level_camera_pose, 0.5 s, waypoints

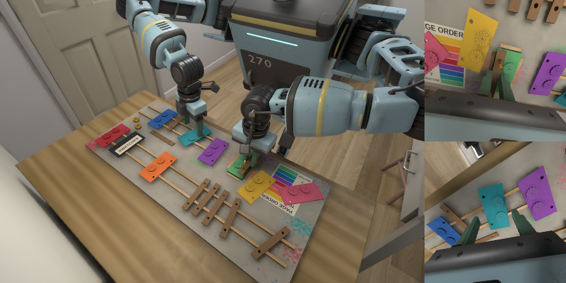R -74 501 558, 0 100 0, 60 0 -80, 69. L 106 514 418, 1 100 0, -79 1 61, 16. Base. Camera 561, -1 72 70, 100 2 0
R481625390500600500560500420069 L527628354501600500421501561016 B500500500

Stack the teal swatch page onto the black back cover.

R481633389500600500560500420069 L527632354501600500421501561011
